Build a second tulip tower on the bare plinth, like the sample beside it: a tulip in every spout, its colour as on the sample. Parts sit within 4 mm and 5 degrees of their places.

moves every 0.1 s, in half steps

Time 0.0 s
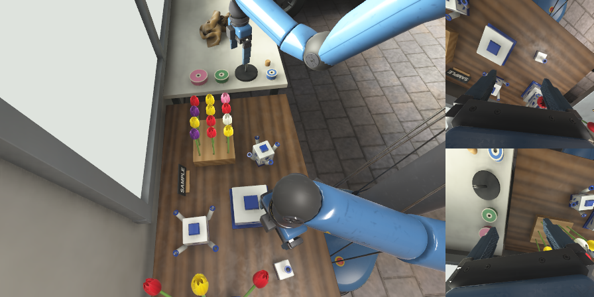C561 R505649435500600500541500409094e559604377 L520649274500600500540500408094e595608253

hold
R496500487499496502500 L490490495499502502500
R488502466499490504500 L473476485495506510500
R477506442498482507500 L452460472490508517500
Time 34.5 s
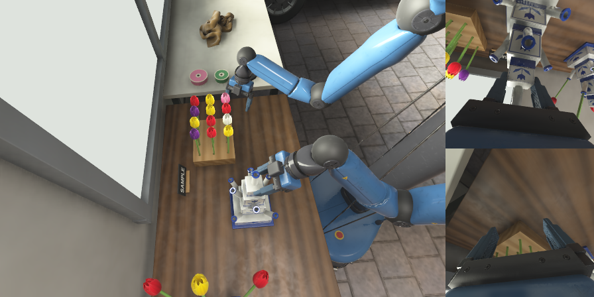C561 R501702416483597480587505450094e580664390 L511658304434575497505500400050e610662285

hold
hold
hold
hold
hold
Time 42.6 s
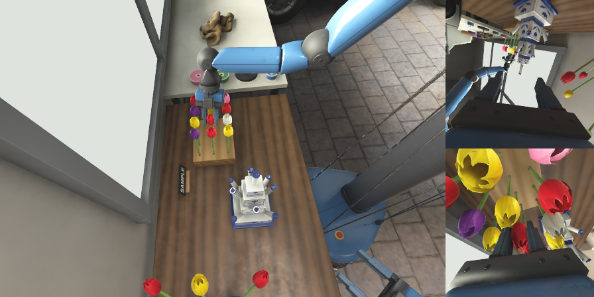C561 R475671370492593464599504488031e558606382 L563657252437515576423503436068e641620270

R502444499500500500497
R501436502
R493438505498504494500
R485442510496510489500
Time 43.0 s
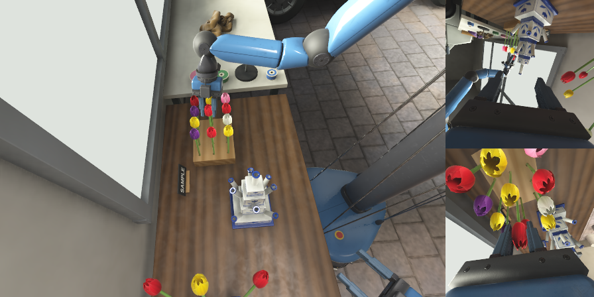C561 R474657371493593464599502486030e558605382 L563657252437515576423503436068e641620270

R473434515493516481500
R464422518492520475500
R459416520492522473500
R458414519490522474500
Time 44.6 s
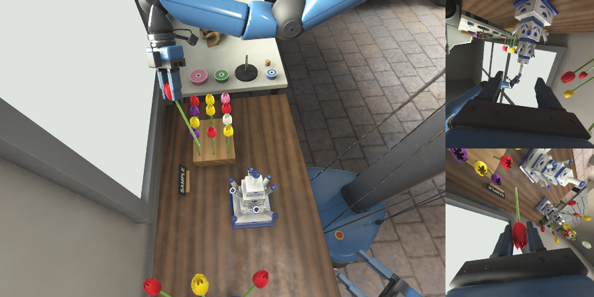C561 R456619352501584445578465448030e533581381 L563657252437515576423503436068e641620270

R541580445492502486500
R544582453491502482500
R544582457490502480500
R539578463493502481500
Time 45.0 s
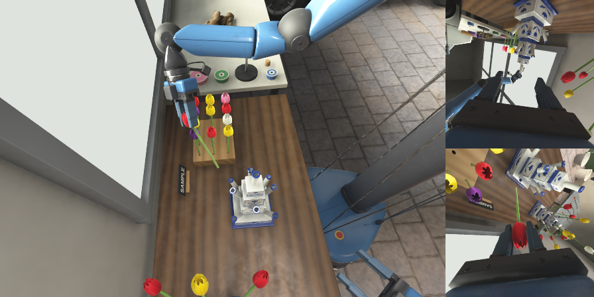C561 R465637342512579440571451450030e538588377 L563657252437515576423503436068e641620270

R531562471494502485500
R524544478496500491500
R513522490499500496500
hold
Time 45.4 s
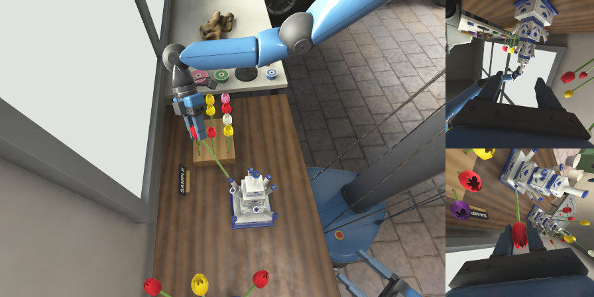C561 R469645338516577438568446451030e539589375 L563657252437515576423503436068e641620270

hold
hold
R500500500
R500500500
R501504497
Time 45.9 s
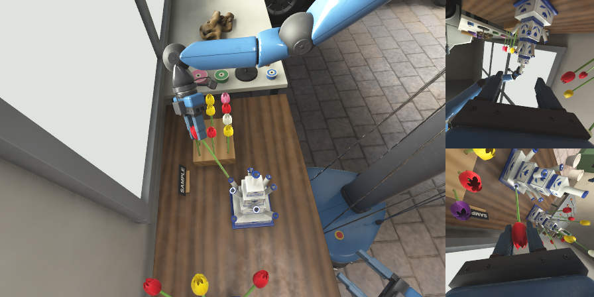C561 R469646338516577438568446451030e539589375 L563657252437515576423503436068e641620270

R505510496499500498500
R508516493
R508518493
R511524489
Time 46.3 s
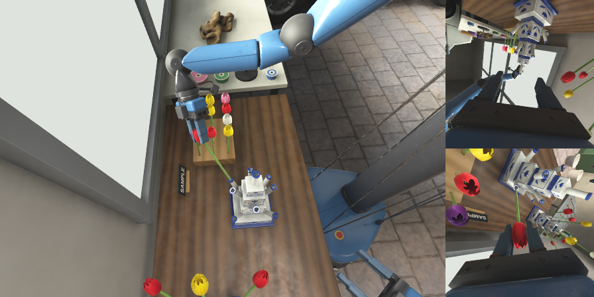C561 R471649337516577438568445451030e540590375 L563657252437515576423503436068e641620270

R516530485
R518534485
R518538485
R516538487497500499500
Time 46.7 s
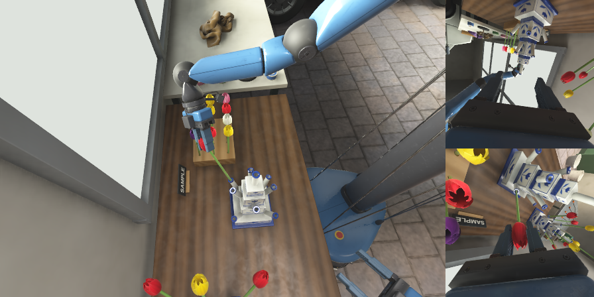C561 R475657333517576438568445451030e542592373 L563657252437515576423503436068e641620270

R513534489
R508524493497500499500
hold
hold
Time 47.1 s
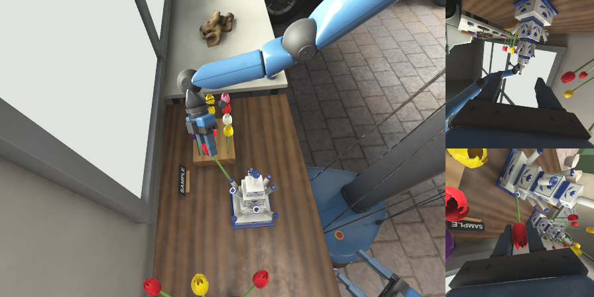C561 R476662332517575436567444452030e542592373 L563657252437515576423503436068e641620270

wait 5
R501498502500500500524
hold
R500500500
hold
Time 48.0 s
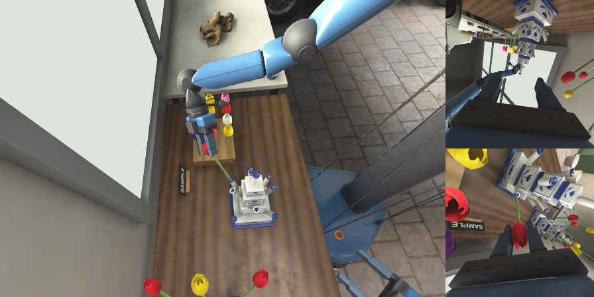C561 R476662332517575436567444452038e542592373 L563657252437515576423503436068e641620270

hold
hold
R496488506
R488470513
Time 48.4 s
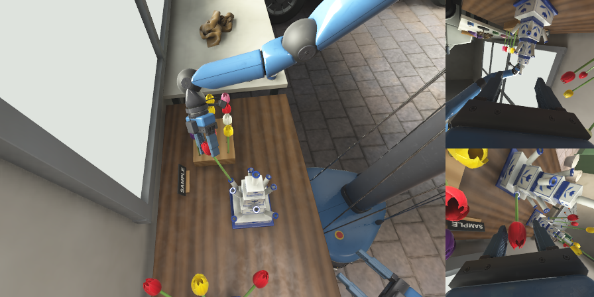C561 R476661333518575436567444452054e542592373 L563657252437515576423503436068e641620270

R475452525
R466436539503500501500
R463434555508502503500
R462444568511504506500
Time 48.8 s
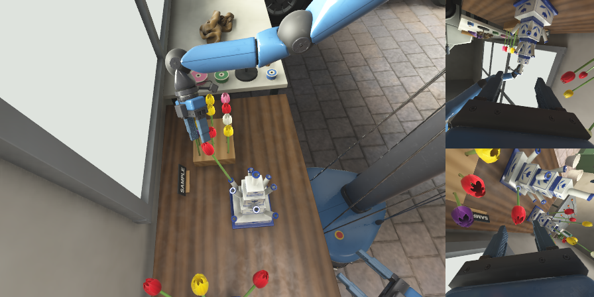C561 R469648341516577438568446450054e538588376 L563657252437515576423503436068e641620270

R467466581515504511500
R472488594520506514500
R481510600525508516497
R484524603528508517500
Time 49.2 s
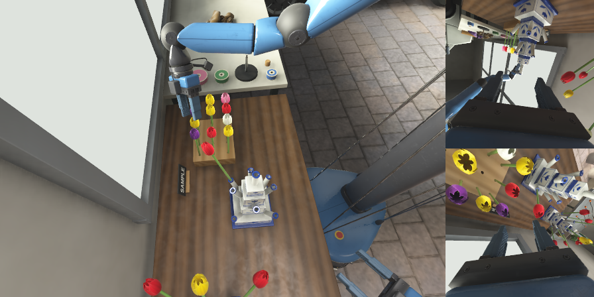C561 R462645361505586450570461440054e539589382 L563657252437515576423503436068e641620270

R486534602529508519500
R486538602530506521500
R487538599529506519497
R488538595526508518500
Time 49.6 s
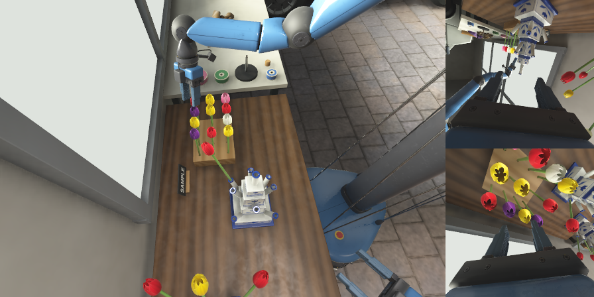C561 R459653383490595469570485430048e544593387 L563657252437515576423503436068e641620270

R488536580524506517500
R492534557518504512500
R495524532509502507500
hold
